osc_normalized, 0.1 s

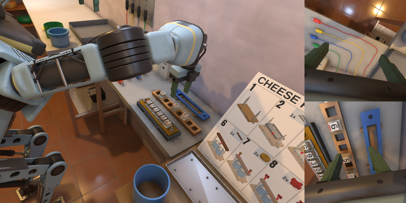R 589 -450 73, -1 1 -100, 98 -20 -1, 58. L 498 32 289, 0 0 -100, 0 100 0, 110. Base. Camera 71 -757 506, 58 50 -64, 71 -70 10

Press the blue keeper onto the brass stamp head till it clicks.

[0.078, -0.039, -0.043, 0.004, -0.005, -0.001, -0.05, 0.000, 0.000, 0.000, 0.000, 0.000, 0.000, -1.00, 0.000, 0.000, 0.000]
